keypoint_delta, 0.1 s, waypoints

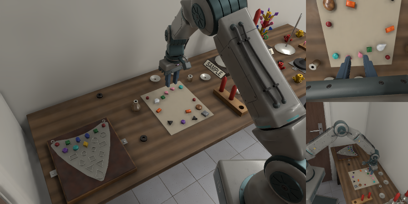R 92 666 774, -1 100 0, -84 -1 -54, 28. Base. Camera 746, 2 71 70, 100 -2 0

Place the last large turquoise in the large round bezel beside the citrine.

R532515532502500497500500501 B500500500
